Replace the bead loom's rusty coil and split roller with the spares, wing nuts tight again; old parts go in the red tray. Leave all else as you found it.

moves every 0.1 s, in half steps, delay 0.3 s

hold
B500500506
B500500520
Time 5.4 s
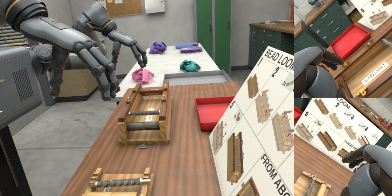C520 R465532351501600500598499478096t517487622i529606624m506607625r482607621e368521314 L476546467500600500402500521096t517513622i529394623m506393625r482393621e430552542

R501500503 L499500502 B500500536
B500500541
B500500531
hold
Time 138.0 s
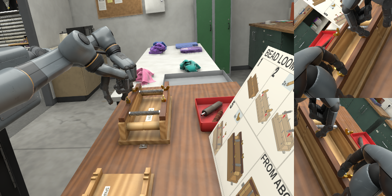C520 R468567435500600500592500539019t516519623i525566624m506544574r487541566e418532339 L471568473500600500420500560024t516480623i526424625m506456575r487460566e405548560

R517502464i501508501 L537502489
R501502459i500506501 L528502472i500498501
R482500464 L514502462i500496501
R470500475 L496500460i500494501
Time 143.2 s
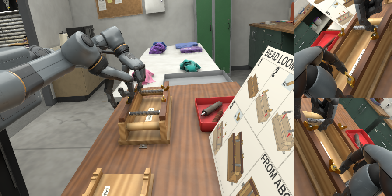C520 R471568427501600500592499539023t516519623i526574625m506544574r487541566e413532333 L480569470499600500420500560025t516480623i526421625m506456575r487460566e412550555

R511494504 L498492522
R509474505 L498474522i499512498
R502448501i499490497e502472504 L499450513t500501500i500501500
R501432482t500495500i500504500e490460494 L507434520t500507500i501489501
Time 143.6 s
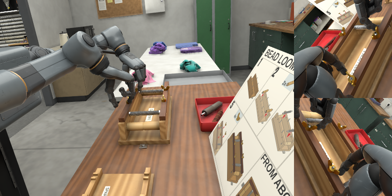C520 R473568427500600500592500539020t516519623i525567624m506544574r487541566e414532334 L480568472499600500420499560021t516480623i526430625m506456575r487460566e411549556

R508428456t500489500i502522503 L516428540t501512500i502483501
R513442431t501484500i503529503 L528442563t501516500i502481500
R518462411t500485500i502525501 L536462584t500514500i501485500
R519478402t500490500i501514500 L536476591
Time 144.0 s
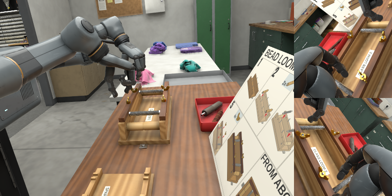C520 R474555423500600500592500539025t516515623i525567623m506544574r487541566e411525333 L482555478500600500420500560031t517486624i526422625m506456575r487460566e411544557

R518482404 L536482591
R516486414 L533486582
R513490431i500501500 L526490566
R507494457 L516494540
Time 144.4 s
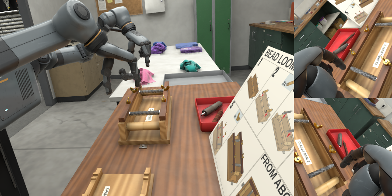C520 R478548402501600500592499539052t516500623i528592625m506544574r487541566e399523324 L489548497500600499420500561052t517500624i528408625m506456575r487460566e407541560

R503498483 L507498516
hold
R500500500 L500500500
hold
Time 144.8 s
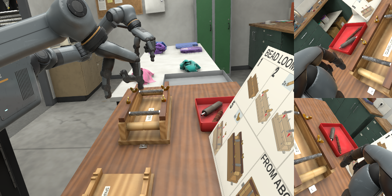C520 R479547392501600500592500539053t516499623i528593625m506544574r487541566e394522322 L493547507500600500420500561052t517500624i528408625m506456575r487460566e406540561

R500500500502500501500
hold
R500500500500500500500
hold
hold
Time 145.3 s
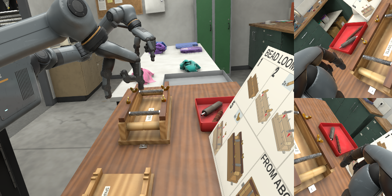C520 R480547392500600500592500539053t516499623i528593625m506544574r487541566e394522321 L493547507500600500420500561052t517500624i528408625m506456575r487460566e406540561

hold
hold
hold
hold
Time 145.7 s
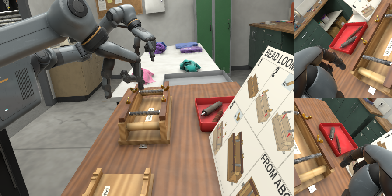C520 R480547392500600500592500539053t516499623i528593625m506544574r487541566e394522322 L493547507500600500420500561052t517500624i528408625m506456575r487460566e406540561

hold
hold
hold
hold
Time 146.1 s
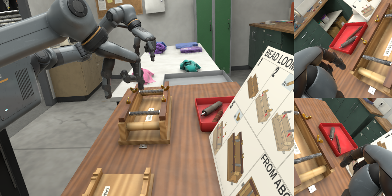C520 R480547392500600500592500539053t516499623i528593625m506544574r487541566e394522322 L493547507500600500420500561052t517500624i528408625m506456575r487460566e406540561

done
